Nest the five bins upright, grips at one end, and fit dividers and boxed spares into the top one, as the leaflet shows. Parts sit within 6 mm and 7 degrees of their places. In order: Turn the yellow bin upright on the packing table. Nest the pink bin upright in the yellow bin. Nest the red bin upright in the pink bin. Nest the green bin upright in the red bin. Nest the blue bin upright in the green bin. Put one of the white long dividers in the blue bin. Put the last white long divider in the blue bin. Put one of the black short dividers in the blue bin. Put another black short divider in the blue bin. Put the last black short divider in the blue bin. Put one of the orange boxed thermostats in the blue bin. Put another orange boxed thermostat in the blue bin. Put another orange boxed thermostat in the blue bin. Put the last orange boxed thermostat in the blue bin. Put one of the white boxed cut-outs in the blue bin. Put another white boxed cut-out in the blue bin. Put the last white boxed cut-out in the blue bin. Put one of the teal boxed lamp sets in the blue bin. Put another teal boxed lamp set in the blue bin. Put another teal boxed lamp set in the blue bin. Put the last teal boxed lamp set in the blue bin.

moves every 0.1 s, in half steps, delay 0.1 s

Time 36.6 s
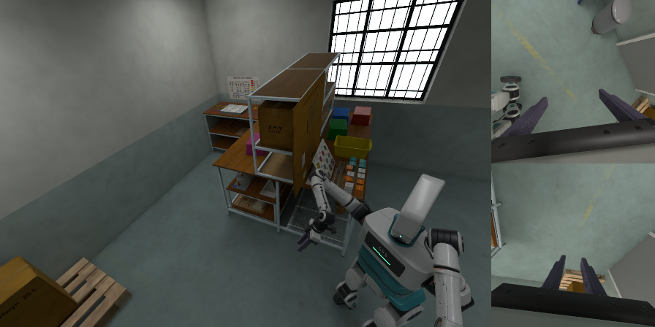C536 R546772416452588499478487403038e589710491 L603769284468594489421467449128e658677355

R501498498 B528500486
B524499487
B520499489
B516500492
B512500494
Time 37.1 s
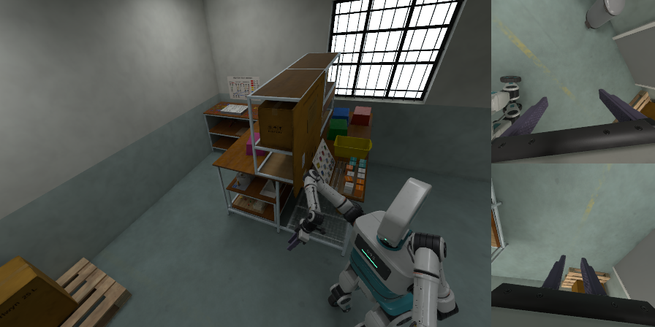C536 R533772418452588501473487405038e580710491 L584769284468594491418467453128e641677351

B508500496
B504500498
hold
hold
hold
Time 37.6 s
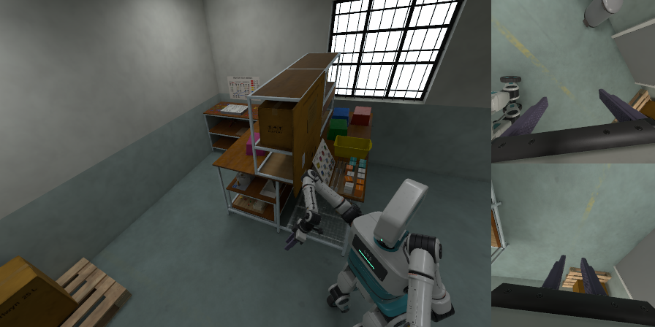C536 R531771419452588502472487405038e577710491 L580769284467594491418467454128e637677350

B503500499
B507500496
B511500493
B515500491
B520500489
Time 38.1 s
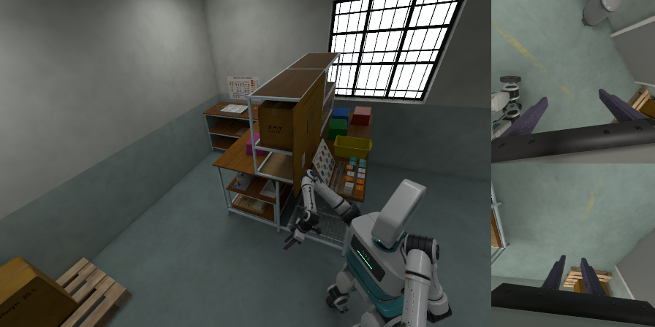C536 R528771419452588503471487405038e576710491 L575769284467594491417467455128e634677350

B524500487
B528499484
B532499482
B536499480
B540499477
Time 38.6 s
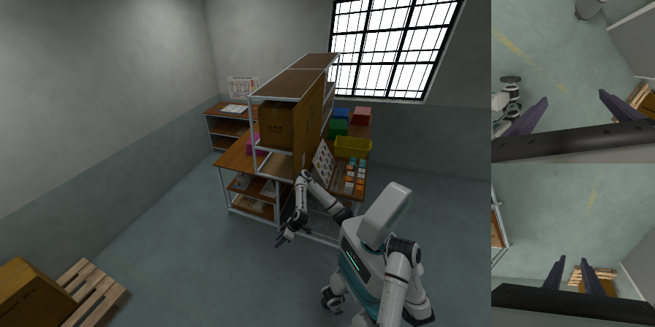C536 R515771424452588505465487407038e568710492 L554769286467594493414467460128e618677348

B544499475
R499502502 B547499473
L497500501 B550499472
B554499470
B557498468
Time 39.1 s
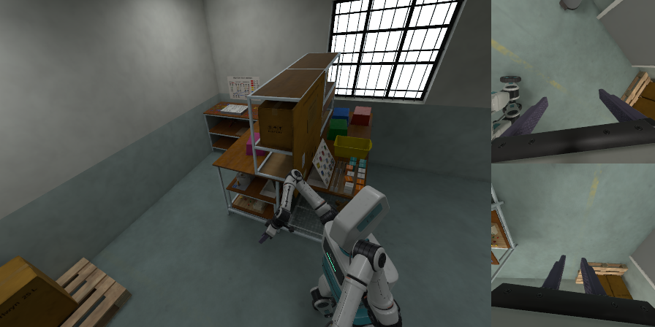C536 R493771433453588510456487411038e554710495 L518769291466594497411467469128e589677346

B559498466
B561498465
B564498464
B566498463
R499500502 B568498461
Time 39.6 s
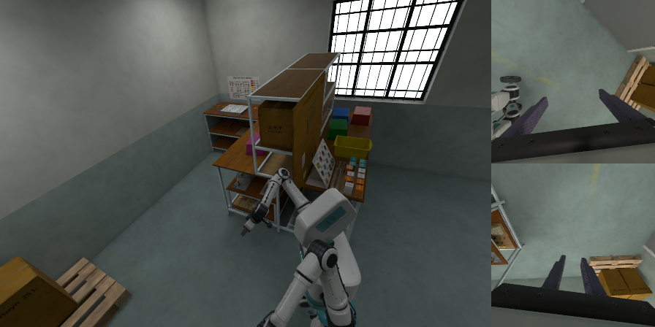C536 R466771448455588517444487418038e535710502 L471769304466594502407467482128e550677349

B569497460
L501500503 B570497460
B571497460
L500500500 B572497459
B573497458
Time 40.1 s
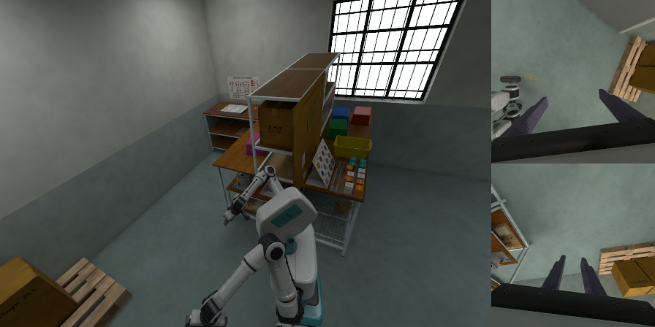C536 R439771470458588524432487428038e515710512 L421769327467594507406467496128e506677359

B573498458
B573498459
B573497459
B572497459
B571497460
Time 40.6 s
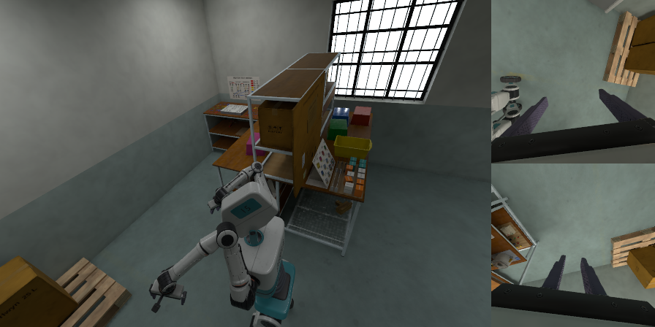C536 R413771496462588530421487440038e496710526 L373769359468594512406467512128e462677376

B570498460
B568498461
B567498462
B565497463
B563498464
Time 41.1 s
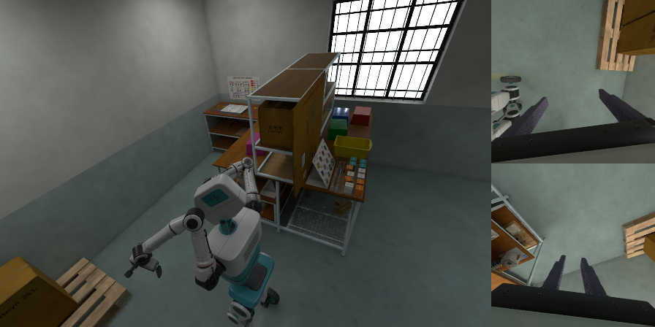C536 R394771525467588535413487453038e480710542 L333769395471594517409467526128e424677399

B560498466
B558498467
B555498469
B552499471
B549499472
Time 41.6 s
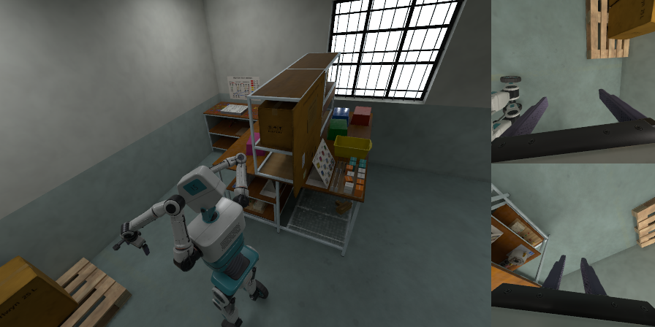C536 R381772552472588539408487464038e469710557 L304769431473594520413467537128e394677424

B545499474
B541499476
B538499478
B534500481
B530500483
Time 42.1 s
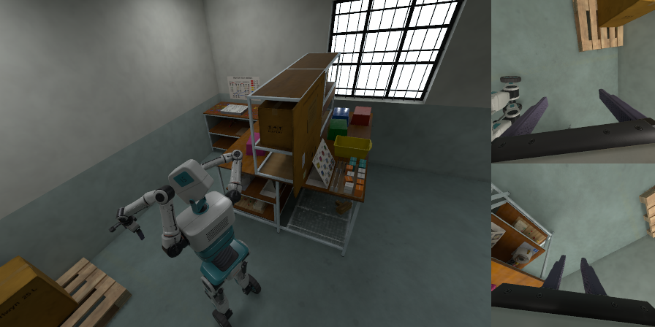C536 R375771572476588542405487473038e462710570 L286769459475594523417467545128e374677444

R499500497 L501500496 B526500485
B522499488
B518500490
R500498500 B513500492
B509500495
